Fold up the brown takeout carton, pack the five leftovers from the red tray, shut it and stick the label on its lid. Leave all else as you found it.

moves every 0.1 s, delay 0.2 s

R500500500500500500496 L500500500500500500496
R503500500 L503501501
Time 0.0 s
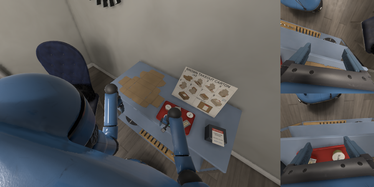C552 R553703326500600500414500552094e555647246 L458686358500600500414500552094e462652282 E531552

R507500501500500500483 L508502503500500500483
R515500502 L519505508
R525501504500500500467 L532509513500500500481
R534502505 L541512517
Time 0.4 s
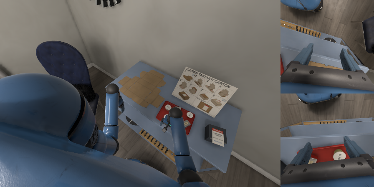C552 R558703326500600500414500552073e556647246 L464688361500600500414500552071e463652284 E531552

R539502505500500500480 L545514519500500500482
R541502505 L547514521
R541502506500500500482 L548513520500500499482
R540501506 L547513520
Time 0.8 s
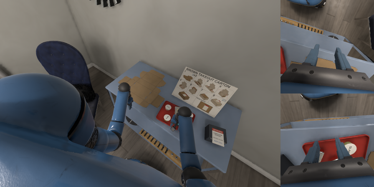C552 R573704328500600500414500552046e561645249 L481693368499600500414499552045e467650291 E531552

R540501505500500499481 L547514520501500499483
R541502505 L547514520
R541502506500500500491 L547514520500500499491
R536501505 L543512518
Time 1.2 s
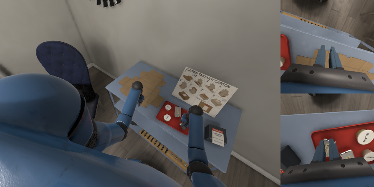C552 R591705331500600500414500552013e568642255 L502700377500600500414500552015e475646302 E531552

R529501504500500499495 L537510516501500500495
R521500503 L527507512
R513499501 L516504507
R506499500501500500500 L507502503500500499500
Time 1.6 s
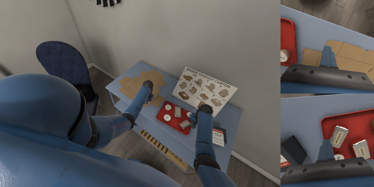C552 R604706333500600499414500552000e574638259 L518705384499600500414499552000e484639312 E531552

L502500500
hold
R500500500
hold
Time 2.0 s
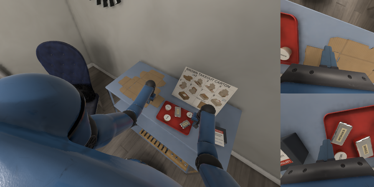C552 R606705333500600500414500552000e575637260 L521705385500600500414500552000e485638314 E531552

B501502500
B504508499
B507515497
B510523496
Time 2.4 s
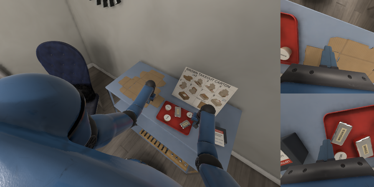C552 R606705334500600501414499552000e575637261 L520705385500600500414500552000e485638314 E531552

L498502503 B514531495
B518537494
B520543493
B522548492
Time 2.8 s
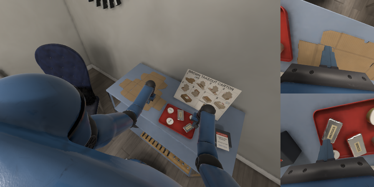C552 R606705334500600501414500552000e575637261 L521705385500600500414500552000e485638315 E531552

B524553490
B526556490
B528559490
B529561490
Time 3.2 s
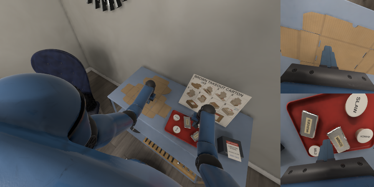C552 R606705334500600500414500552000e575637260 L521705385500600500414500552000e485638314 E531552

B529563489
B529562489
B529561490
B528559490
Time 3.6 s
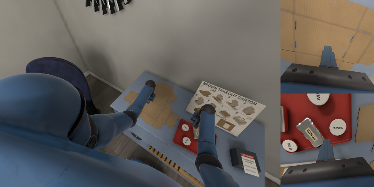C552 R606705333500600500414500552000e575637260 L521705385500600500414500552000e485638314 E531552

B526556490
B524553491
B522549492
B520543493
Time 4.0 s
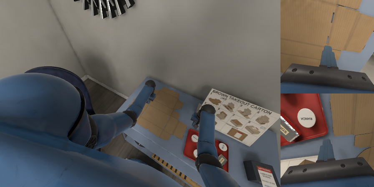C552 R606705333500600500414500552000e575637259 L521706385500600500414500552000e485638313 E531552

B517536494
B514530495
B511524496
B507516497
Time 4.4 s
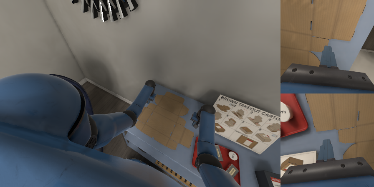C552 R607705333500600500414500552000e576637259 L521706384500600500414500552000e486638313 E531552

B504508498
hold
hold
hold
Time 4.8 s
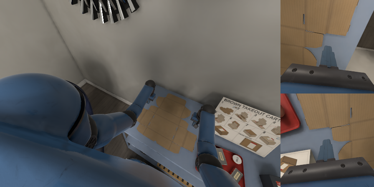C552 R606705333500600500414500552000e576637259 L521706385500600500414500552000e486638313 E531552

hold
hold
hold
E493500
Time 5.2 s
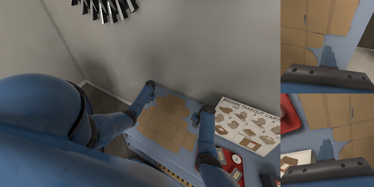C552 R606705333500600500414500552000e575637260 L521705385500600500414500552000e485638314 E531552

E475500
E458500
E455500
E469500
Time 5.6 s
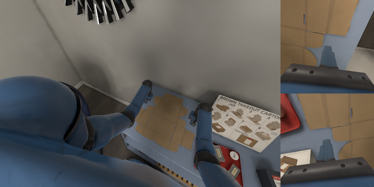C552 R597705342500600500410500544000e572637266 L508705386500600500410500544000e478638312 E526552

hold
hold
hold
hold
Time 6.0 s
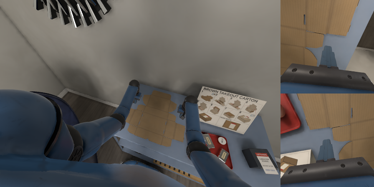C552 R585705351500600500406500534000e568637273 L491705385500600500406500535000e470638309 E520552

hold
hold
R499510499 L499510499
R498521499 L497521498
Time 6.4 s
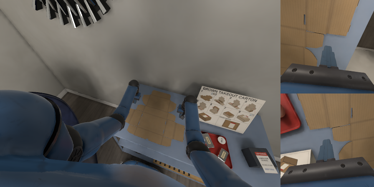C552 R585705351500600500406500534000e568637273 L491705386500600500406500534000e470638309 E520552

R497527500 L497527498
R497528500 L498528499
R498524500 L499524499
R499518500 L500518499
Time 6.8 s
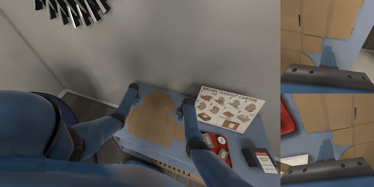C552 R584717351500600500406500534000e568636276 L490717385500600500406500534000e470637311 E520552

R499513500 L501513499
R499509500 L501509499
R499504500
hold
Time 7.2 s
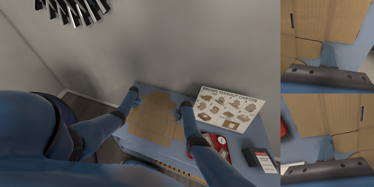C552 R583723351500600500406500534000e569633279 L490723385500600500406500534000e470635313 E520552

hold
hold
R496502501500499500500 L504501499500499500500
R492501503 L507501497
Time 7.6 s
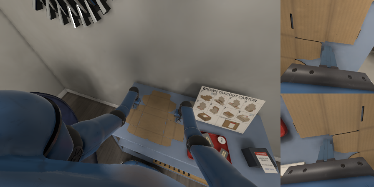C552 R583723351500600500406500534000e569633279 L490723385500600500406500534000e470635313 E520552

R491501503 L507501497
R493501501 L505500497
R490500495 L498500493
R484500489 L491500488
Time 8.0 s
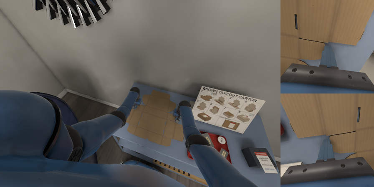C552 R581723352501600500406501533000e568633279 L492723383499600500406499533000e471636312 E520552

R480500485 L488500484
R480500485 L488499484
R486496491 L493496489
R492491498 L500491496
